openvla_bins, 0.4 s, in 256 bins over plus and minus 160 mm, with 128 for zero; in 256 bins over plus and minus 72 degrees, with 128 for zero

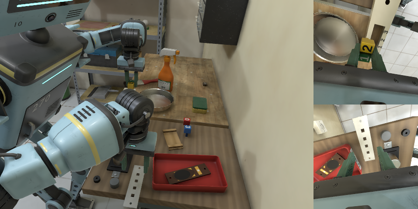R -63 180 593, -5 84 54, -99 -11 8, 53. L -114 -94 933, -5 84 54, -99 -11 9, 27. Base. Camera 563, 4 -84 -55

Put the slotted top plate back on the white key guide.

127 157 146 128 128 128 122 128 128 128 128 128 128 47 128 128 128
